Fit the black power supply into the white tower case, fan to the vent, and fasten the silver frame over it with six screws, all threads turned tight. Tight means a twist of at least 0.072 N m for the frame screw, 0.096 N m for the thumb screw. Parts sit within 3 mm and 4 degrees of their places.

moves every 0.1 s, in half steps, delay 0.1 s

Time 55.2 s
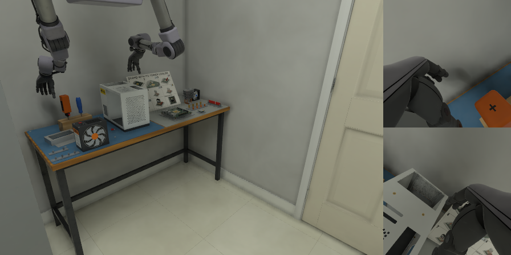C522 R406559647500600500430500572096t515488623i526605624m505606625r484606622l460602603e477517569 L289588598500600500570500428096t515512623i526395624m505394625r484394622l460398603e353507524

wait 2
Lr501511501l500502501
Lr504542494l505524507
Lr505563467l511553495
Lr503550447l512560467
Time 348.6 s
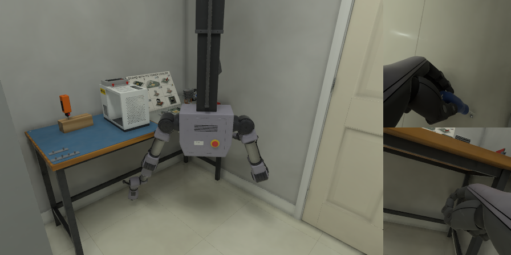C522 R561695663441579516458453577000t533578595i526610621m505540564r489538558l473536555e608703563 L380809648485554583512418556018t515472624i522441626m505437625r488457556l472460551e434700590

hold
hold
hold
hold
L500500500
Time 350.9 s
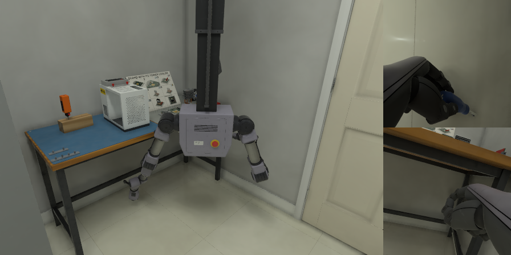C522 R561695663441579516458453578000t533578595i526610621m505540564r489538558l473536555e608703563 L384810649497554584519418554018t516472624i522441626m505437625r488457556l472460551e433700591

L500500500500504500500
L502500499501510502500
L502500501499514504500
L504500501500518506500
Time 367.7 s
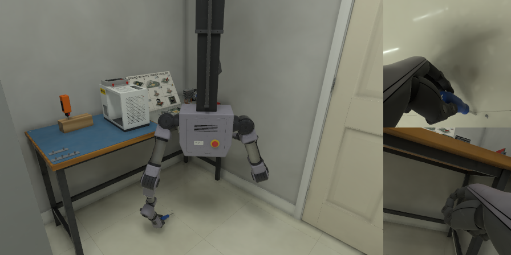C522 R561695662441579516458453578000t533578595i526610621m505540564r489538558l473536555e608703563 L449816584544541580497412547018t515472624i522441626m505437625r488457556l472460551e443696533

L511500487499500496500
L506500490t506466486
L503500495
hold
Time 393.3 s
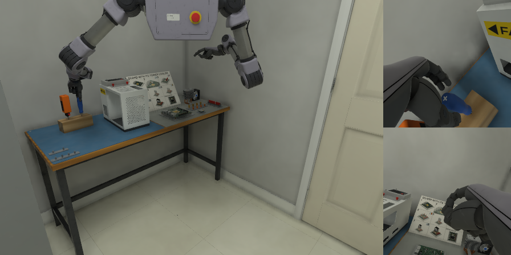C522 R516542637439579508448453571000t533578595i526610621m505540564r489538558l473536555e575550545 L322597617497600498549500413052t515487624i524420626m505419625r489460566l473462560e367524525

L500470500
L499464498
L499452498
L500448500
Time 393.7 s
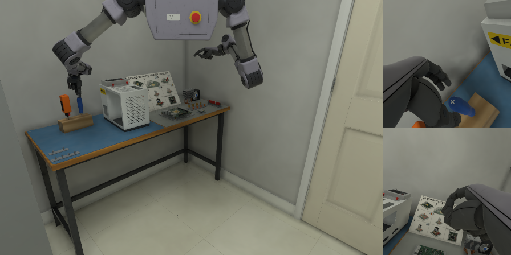C522 R516542637439579508448453571000t533578595i526610621m505540564r489538558l473536555e575550545 L322587617497600498549500413052t515487624i524420626m505419625r489460566l473462560e362517522

L500456500
L500472500
L500486500
hold
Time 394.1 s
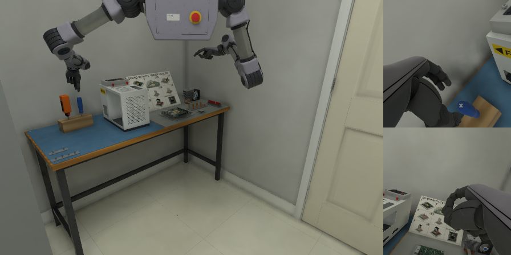C522 R515542637439579508448453571000t533578595i526610621m505540564r489538558l473536555e575550545 L322582617497600498549500413052t515487624i524420626m505419625r489460566l473462560e357508521

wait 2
Li500499500m500501500
Lt501506501i501493501m500510497
Lt500515501i501484501m500529480
Lt500521500i502481500m500534461
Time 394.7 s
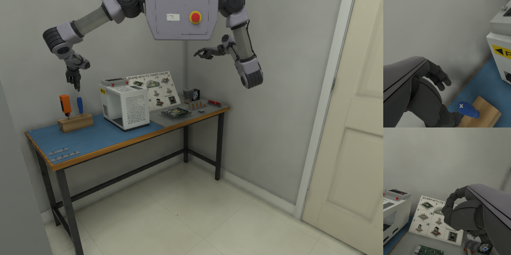C522 R516542637439579508448453571000t533578595i526610621m505540564r489538558l473536555e575550545 L322582617497600498549499413056t515494625i524411627m505433619r489460566l473462560e357508521

Lt500518498i501484498m500523457
Lm500509475
Lm500503491
Lm500500495
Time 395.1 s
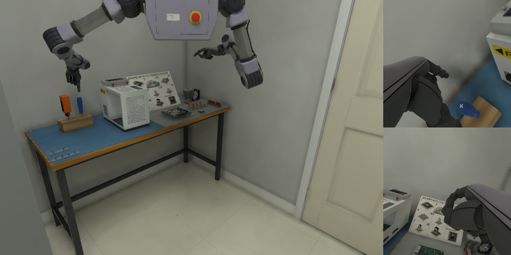C522 R516542637439579508448453571000t533578595i526610621m505540564r489538558l473536555e575550545 L322582617497600498549499413069t515511623i526397625m505457579r489460566l473462560e357508521

hold
L508502500500504500500t500497501i499503501
L522502498500510500500t500494501i499507500
L542504495499518502500t500491501i499510500
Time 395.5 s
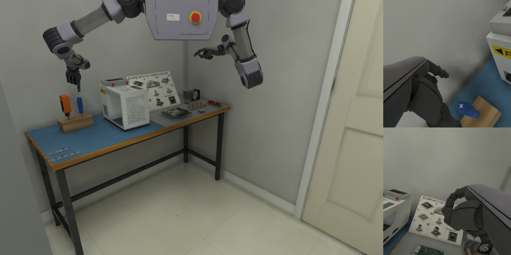C522 R516542637439579508448453571000t533578595i526610621m505540564r489538558l473536555e575550545 L324582617497600498547499412068t515510624i525399626m505456574r489460566l473462560e357508520

L560508490495526503500t500490500i499510499
L574518474488532503500t500490499i499509496
L583528453482538503500t500489493i499509491
L578538434478538502500t500489489i499509488
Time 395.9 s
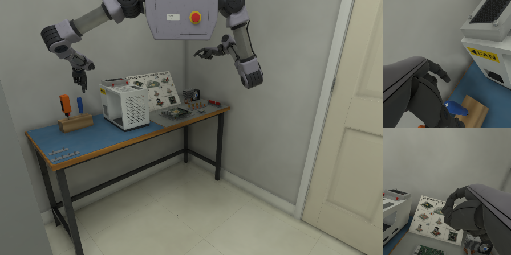C522 R516542637439579508448453571000t533578595i526610621m505540564r489538558l473536555e575550545 L337585613494600493529495404047t515497624i524413623m505456574r489460566l473462560e356505516

L568546420473536499500t500490485i499509488
L561550409472532495500t500491490i499509493
L553550403471528493500t500490495i499510497
L548550400473524491500t500490499i499510499
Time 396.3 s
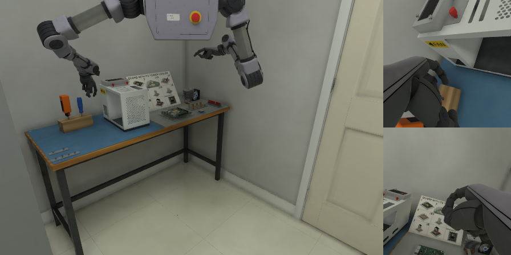C522 R516542637439579508448453571000t533578595i526610621m505540564r489538558l473536555e575550545 L352596593491596475503475403025t515482609i523427610m505456574r489460566l473462560e356501511

L547550398472520489500t500489500i499508500
L550548400476516486500t500491500
L553544403479514483500t500499500i500501500
L559544404482512478500t501498498i500507497m500500498r500500498l500500498
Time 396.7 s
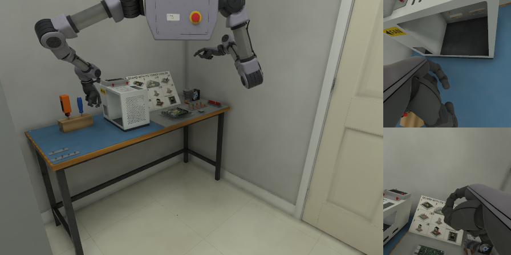C522 R516542637439579508448453571000t533578595i526610621m505540564r489538558l473536555e575550545 L363605572496592460487460409010t515471609i523435610m505456574r489460566l473462560e359502505

L564542406486508477500t500505500i500502500m500501500r500500501l500501500
L572540413489504474500t500501500m500500501r500500501
L578538419493500473500t500499500i500499501m500500501r500500501l500500501
L587536429497496472500t501492498i500507497m500500498r500500498l500499499
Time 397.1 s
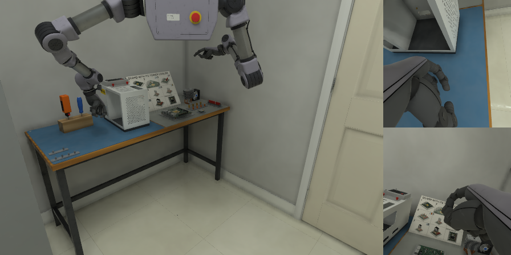C522 R516542637439579508448453571000t533578595i526610621m505540564r489538558l473536555e575550545 L378614554510588453476456413011t516473608i522438610m505457574r489460566l473463559e366506495

L593536438502492470500t500499500i500499500m500499500r500499500l500499500
L600536449508488469500t500499501i500498501m500500501r500500501
L603538460513482470500m500500501r500500501l500500501
L606542472516476473500
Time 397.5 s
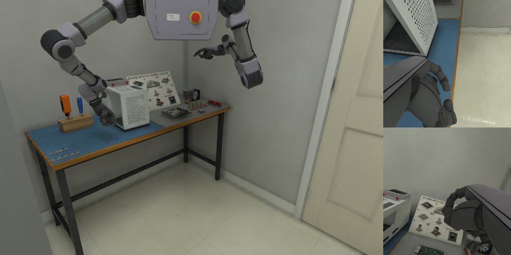C522 R515542637439579508448453571000t533578595i526610621m505540564r489538558l473536555e575550545 L396620544529586458474464410008t516470608i522438609m505456574r489460566l473462559e380514484

L607548482517472477500
L602556487516470481500
L600568488513468486500
L589576478509470494500
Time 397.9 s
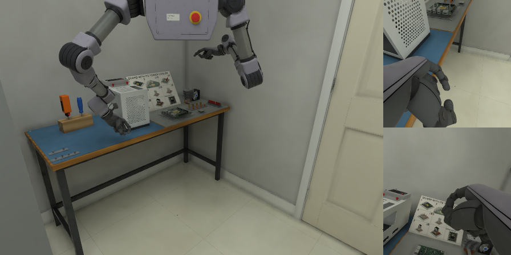C522 R516542637439579508448453571000t533578595i526610621m505540564r489538558l473536555e575550545 L419631541549584476489478403007t516470609i522438610m505457574r489460566l473462560e403525477

L578582465501472498500
L567584449494478502500
L554578438487486506500
L542566433485492506500
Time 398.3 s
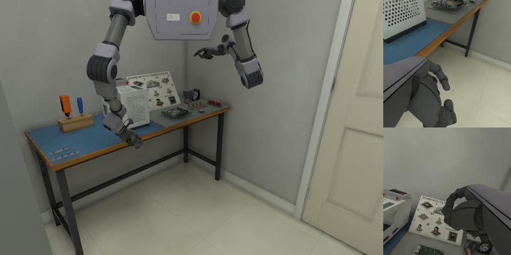C522 R516542637439579508448453571000t533578595i526610621m505540564r489538558l473536555e575550545 L435648533554583485506478403007t516470609i522438610m505457574r489460566l473462560e421533479

L532554434485498506500
L522540444486500504500
L513528457490502503500
L507516473494502502500
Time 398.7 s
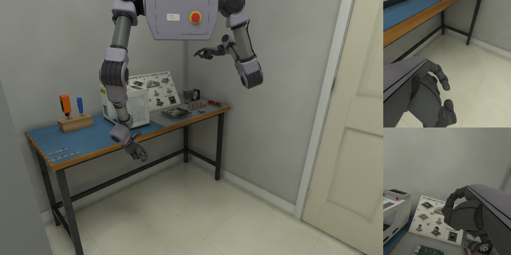C522 R516542637439579508448453571000t533578595i526610621m505540564r489538558l473536555e575550545 L442658521552583478509469405007t516470609i522438610m505457574r489460566l473462560e427536481

L501508487
L499502498498500501500
hold
hold
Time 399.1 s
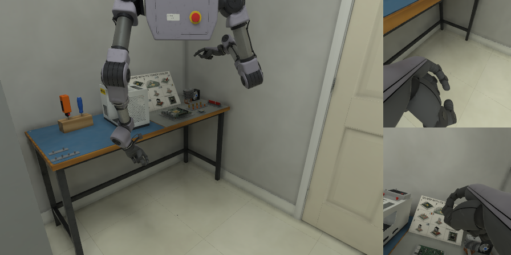C522 R516542637439579508448453571000t533578595i526610621m505540564r489538558l473536555e575550545 L442660518551582476509467406007t516470609i522438610m505457574r489460566l473462560e428536482

hold
B503498498
B512492491
B523483482
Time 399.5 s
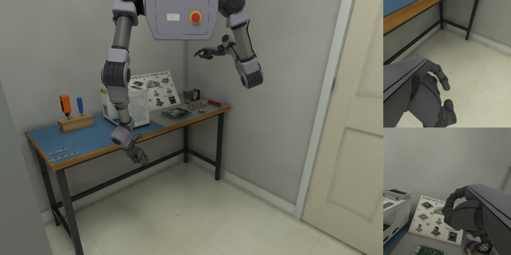C522 R517543638439579508449453572000t533578595i526610621m505540564r489538558l473536555e576550546 L443660519551582475508466406007t516470609i522438610m505457574r489460566l473462560e428536484

B534474473
B543467466
B549463462
B549462461
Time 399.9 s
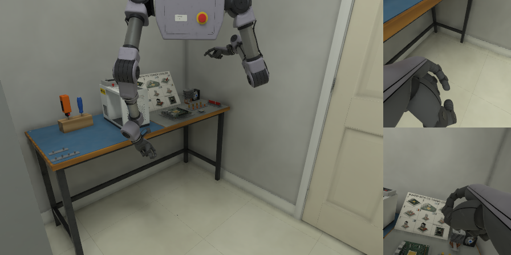C522 R539542653440579514455453576000t533578595i526610621m505540564r489538558l473536555e588550555 L454660542549582471500467406007t516470609i522438610m505457574r489460566l473462560e436536507

B547464463
B540469467
B532476474
B520485484
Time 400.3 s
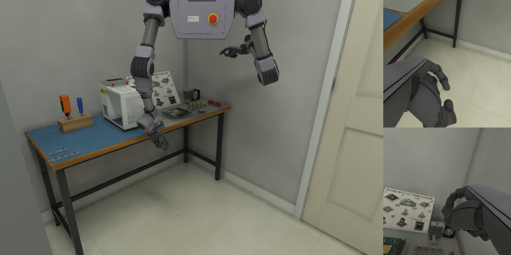C522 R563542666442579520463453580000t533578595i526610621m505540564r489538558l473536555e602550563 L468660564546582466490467406007t516470609i522438610m505457574r489460566l473462560e446536530

hold
hold
hold
hold
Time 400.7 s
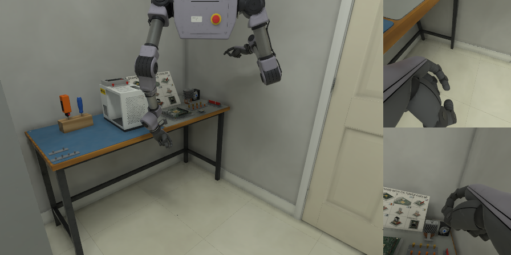C522 R565542667442579520464453581000t533578595i526610621m505540564r489538558l473536555e604550564 L469660565545582465489466406007t516470609i522438610m505457574r489460566l473462560e447536532

hold
hold
hold
hold
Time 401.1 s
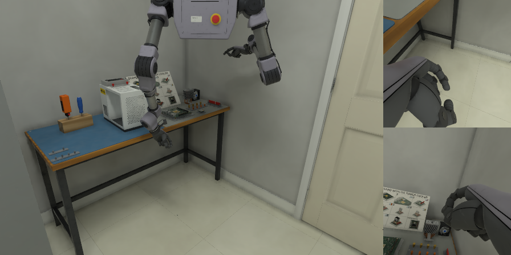C522 R565542667442579520464453580000t533578595i526610621m505540564r489538558l473536555e604550564 L469660565545582466489467406007t516470609i522438610m505457574r489460566l473462560e447536532

hold
R500502500 L500502500
R500508500e500508500 L500508500e500508500
R500516500e500518500 L500516500e500516500
R500526500e500528500 L500526500e499526498
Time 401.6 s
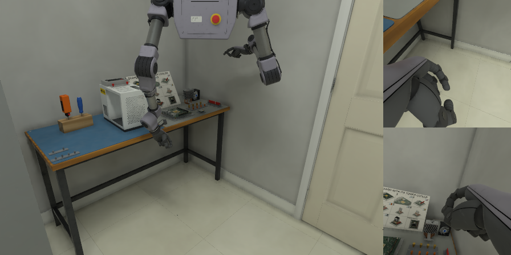C522 R565544667442579520464453580000t533578595i526610621m505540564r489538558l473536555e604551564 L469662565545582466489467406007t516470609i522438610m505457574r489460566l473462560e447538533

R500532500e500534500 L500532500e499532498
R500540500e500540500 L500540500e500540500
R500548500e498544499 L500548500e499546504
R500556500e495546495 L500556500e501552510
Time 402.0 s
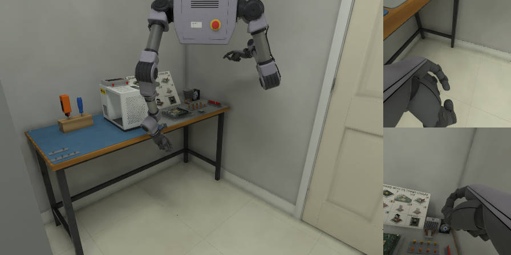C522 R565552667442579520464453580000t533578595i526610621m505540564r489538558l473536555e604559564 L469670565545582466489467406007t516470609i522438610m505457574r489460566l473462560e447546533

R500552500e497546497 L500552500e500550508
R500546500e500544500 L499546498e501544502
R500540500e501542502 L500542500e499542498
R500540500e500542500 L500542500e500542500
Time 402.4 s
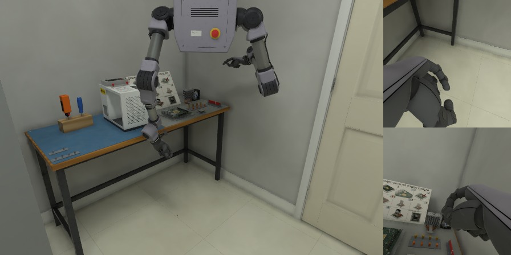C522 R565562667442579520464453581000t533578595i526610621m505540564r489538558l473536555e603568564 L469680565545582466489467406007t516470609i522438610m505457574r489460566l473462560e447556534

R500538500e500542500 L500540500e499540498
R500542500e500542500 L500540500e499542498
R500546500e500544500 L500544500e500544500
R500542500e500542500 L500542500e500542500
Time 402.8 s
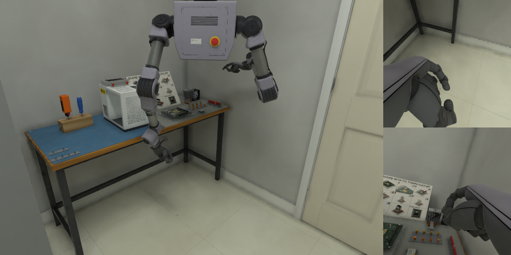C522 R565570667442579520464453580000t533578595i526610621m505540564r489538558l473536555e603577564 L469688565545582466489467406007t516470609i522438610m505457574r489460566l473462560e447565534

R500540500e500542500 L500542500e500542500
R500540500e502542499 L500540500e499540498
R500544500e500544500 L500544500e500544500
R500544500e500544500 L500544500e500544500
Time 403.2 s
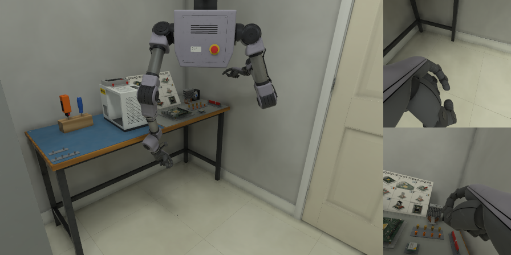C522 R565580667442579520464453580000t533578595i526610621m505540564r489538558l473536555e603586564 L469698565545582466489467406007t516470609i522438610m505457574r489460566l473462560e447574534

R500540500e500542500 L500540500e499542498
R500544500e500544500 L500544500e500544500
R500544500e500544500 L500544500e499544498
R500544500e500544500 L500544500e500544500
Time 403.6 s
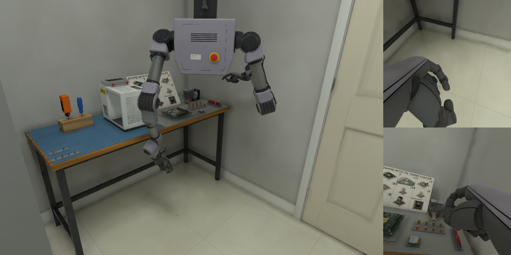C522 R565588667442579520464453580000t533578595i526610621m505540564r489538558l473536555e603595564 L469706565545582466489467406007t516470609i522438610m505457574r489460566l473462560e447583534

R500544500e500544500 L500544500e500544500
R500544500e500544500 L500544500e501544502
R500546500e500544500 L500546500e500544500
R500544500e500544500 L500544500e500544500
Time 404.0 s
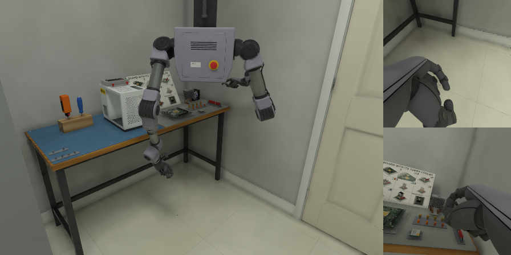C522 R565597667442579520464453580000t533578595i526610621m505540564r489538558l473536555e603604564 L469715565545582466489467406007t516470609i522438610m505457574r489460566l473462560e447592534

R500542500e502544501 L500542500e499542498
R500540500e502544501 L500540500e499542498
R500544500e500544500 L500544500e500544500
R500544500e500544500 L500544500e500544500
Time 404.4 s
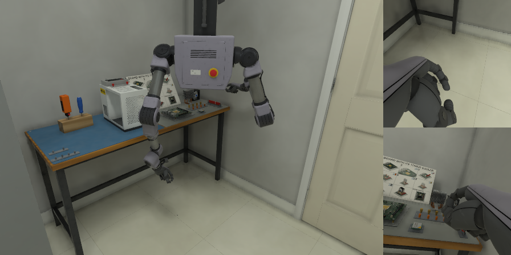C522 R565606667442579520464453580000t533578595i526610621m505540564r489538558l473536555e603613564 L469723565545582466489467406007t516470609i522438610m505457574r489460566l473462560e447601534

R500544500e500544500 L500544500e500544500
R500540500e500542500 L500540500e499542498
R500538500e502542501 L500538500e499540496
R500532500e505542505 L500532500e499536490
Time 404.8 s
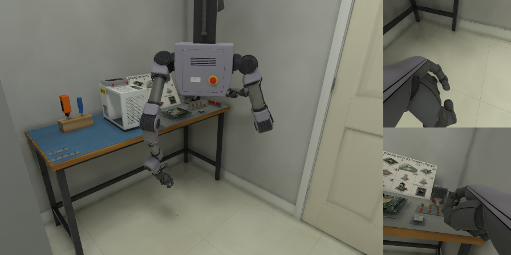C522 R565616667442579520464453581000t533578595i526610621m505540564r489538558l473536555e603622564 L469733565545582466489467406007t516470609i522438610m505457574r489460566l473462560e447610534

R500522500e505530505 L499522498e499524490
R500514500e502518501 L499514498e499514496
hold
hold
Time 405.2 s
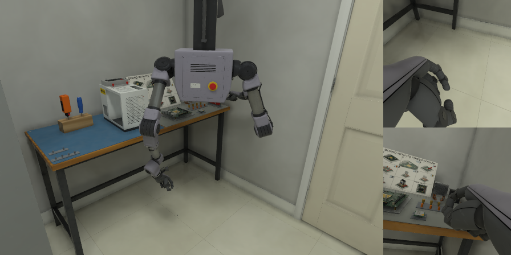C522 R565619667442579520464453580000t533578595i526610621m505540564r489538558l473536555e604627564 L469736565545582466489467406007t516470609i522438610m505457574r489460566l473462560e447613532

hold
hold
hold
R500504500 L501504502
R500510500e500508500 L501510502e500510500
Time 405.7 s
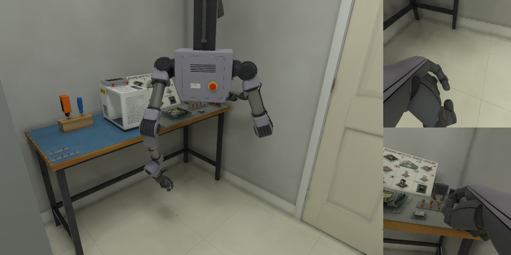C522 R565619667442579520464453580000t533578595i526610621m505540564r489538558l473536555e604627564 L469737565545582466489467406007t516470609i522438610m505457574r489460566l473462560e447613533

R500518500e502518499 L500518500e499518498
R500526500e502528499 L499526498e499526498
R500534500e500534500 L499534498e499534498
R500542500e500540500 L500540500e500542500
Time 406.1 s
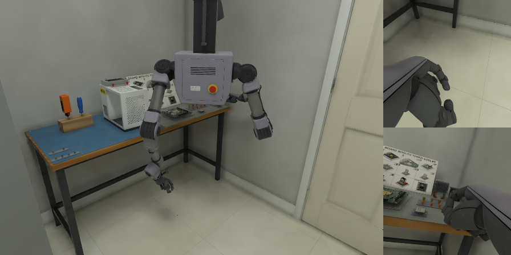C522 R565624667442579520464453580000t533578595i526610621m505540564r489538558l473536555e604632564 L469742565545582466489467406007t516470609i522438610m505457574r489460566l473462560e447618533

R500550500e498544499 L501548502e501548504
R500554500e497546495 L501554502e501552510
R500552500e497544497 L500552500e500550508
R500546500e499544498 L499548498e501546502
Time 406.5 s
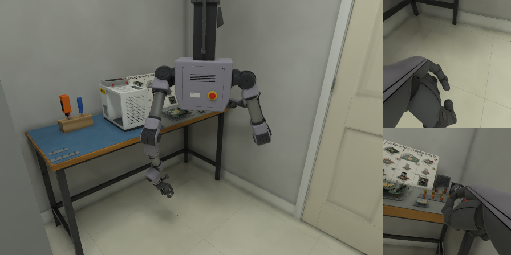C522 R565635667442579520464453581000t533578595i526610621m505540564r489538558l473536555e603641564 L469752565545582466489467406007t516470609i522438610m505457574r489460566l473462560e447629534

R500542500e501544502 L500542500e499542498
R500542500e501544502 L500542500e499544498
R500544500e500544500 L500544500e500544500
R500544500e500544500 L500546500e501544502
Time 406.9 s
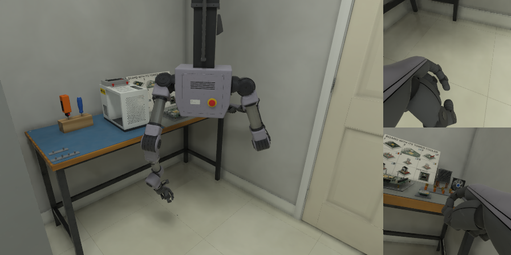C522 R565644667442579520464453580000t533578595i526610621m505540564r489538558l473536555e603650564 L469761565545582466489467406007t516470609i522438610m505457574r489460566l473462560e447637534

R500548500e499544498 L500548500e501546502
R500544500e500544500 L500542500e500542500
R500540500e501542502 L500540500e499542498
R500542500e500544500 L500544500e500544500
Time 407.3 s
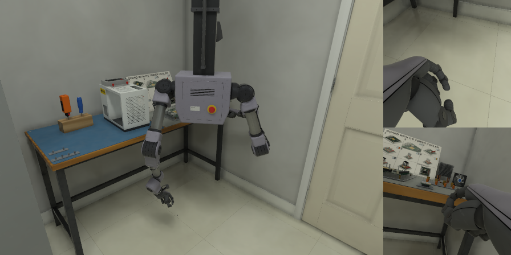C522 R565653667442579520464453580000t533578595i526610621m505540564r489538558l473536555e603659564 L469771565545582466489467406007t516470609i522438610m505457574r489460566l473462560e447647534

R500544500e500544500 L500544500e500544500
R500542500e500542500 L500540500e499542498
R500542500e500542500 L500542500e500542500
R500542500e500542500 L500544500e500542500
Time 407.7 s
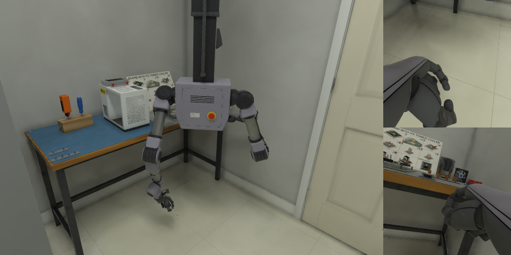C522 R565662667442579520464453580000t533578595i526610621m505540564r489538558l473536555e603668564 L469780565545582466489467406007t516470609i522438610m505457574r489460566l473462560e447656534

R500544500e500544500 L500546500e501544502
R500542500e500544500 L500542500e499542498
R500544500e500544500 L500542500e499544498
R500544500e500542500 L500542500e500542500
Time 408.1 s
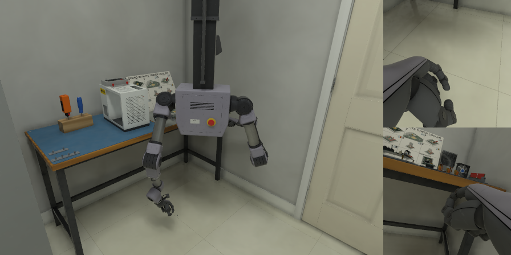C522 R565671667442579520464453580000t533578595i526610621m505540564r489538558l473536555e603677564 L469789565545582466489467406007t516470609i522438610m505457574r489460566l473462560e447665534

R500544500e500542500 L500544500e501544502
R500542500e500544500 L500544500e500544500
R500542500e500544500 L500542500e500542500
R500542500e502542501 L500540500e499542498
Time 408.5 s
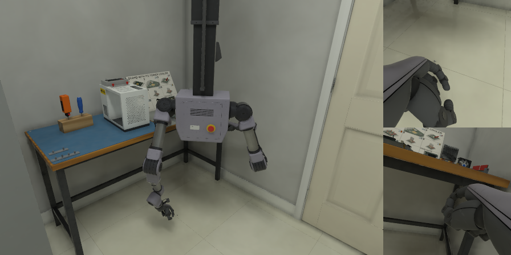C522 R565680667442579520464453580000t533578595i526610621m505540564r489538558l473536555e603686564 L469798565545582466489467406007t516470609i522438610m505457574r489460566l473462560e447674534

R500544500e500544500 L500542500e500544500
R500540500e501542502 L500542500e500542500
R500542500e500542500 L500542500e500542500
R500542500e502544501 L500542500e499542498
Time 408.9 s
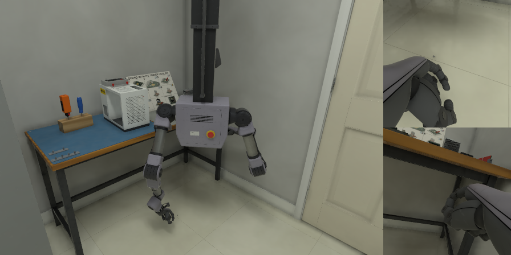C522 R565689667442579520464453580000t533578595i526610621m505540564r489538558l473536555e603695564 L469806565545582466489467406007t516470609i522438610m505457574r489460566l473462560e447682534

R500536500e503544503 L500536500e500540492
R500528500e505540505 L500530500e499532490
R500520500e503526503 L499522498e500522494
R500512500e502512499 L500512500e499512498
